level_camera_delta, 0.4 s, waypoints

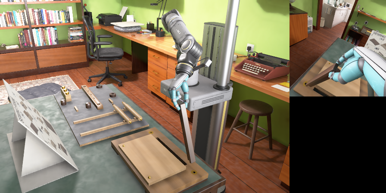R 127 371 729, 22 90 -38, -87 0 -50, 9, tips 13 25 104, 13 55 105, 5 38 52. Base. Camera 620, 0 42 91, 100 0 0

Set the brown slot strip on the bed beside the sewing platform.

R451625589492509499491t502509498i501490497m500500500 B500500500
